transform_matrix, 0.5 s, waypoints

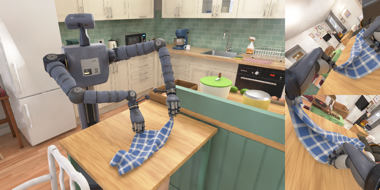R 555 134 23, 3 5 -100, 97 -22 2, 0, tips 15 43 125, 27 48 125, 4 51 126, -12 47 122, -27 49 109. L 626 303 114, 47 -27 -84, -68 50 -54, 0, tips 9 -51 121, 20 -41 122, 4 -56 128, -13 -47 121, -28 -49 109. Base. Camera 1395 -362 679, -78 48 -40, 53 85 -2
right matrix: 0.220 0.975 0.033 0.555 0.974 -0.221 0.049 0.134 0.055 0.021 -0.998 0.023; gripper: 0.000; thumb: 0.015 0.043 0.125; index: 0.027 0.048 0.125; middle: 0.004 0.051 0.126; ring: -0.012 0.047 0.122; little: -0.027 0.049 0.109
left matrix: -0.565 -0.678 0.470 0.626 -0.824 0.496 -0.274 0.303 -0.048 -0.542 -0.839 0.114; gripper: 0.000; thumb: 0.009 -0.051 0.121; index: 0.020 -0.041 0.122; middle: 0.004 -0.056 0.128; ring: -0.013 -0.047 0.121; little: -0.028 -0.049 0.109
base: 0.000 0.000 0.000

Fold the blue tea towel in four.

right matrix: 0.003 0.981 0.196 0.556 0.999 -0.013 0.052 0.132 0.054 0.195 -0.979 0.102; thumb: 0.018 0.073 0.110; index: 0.019 0.034 0.118; middle: 0.005 0.042 0.121; ring: -0.012 0.048 0.122; little: -0.028 0.050 0.109
left matrix: -0.561 -0.681 0.471 0.596 -0.826 0.493 -0.272 0.306 -0.047 -0.542 -0.839 0.151; gripper: 0.001; thumb: 0.018 -0.072 0.111; index: 0.019 -0.033 0.117; middle: 0.005 -0.042 0.121; ring: -0.013 -0.047 0.122; little: -0.028 -0.050 0.109
